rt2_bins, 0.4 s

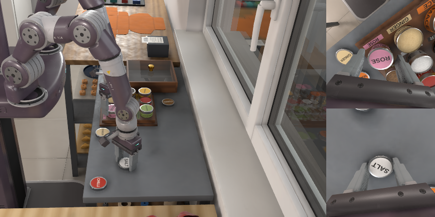R 391 -313 15, -1 1 -100, -70 71 1, 55. L 340 -37 59, 1 0 -100, 70 71 0, 70. Base. Camera 376 -1296 893, 11 83 -55, 99 -9 6

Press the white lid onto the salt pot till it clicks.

0 128 135 135 128 127 128 135 128 129 139 128 128 128 64 128 128 128
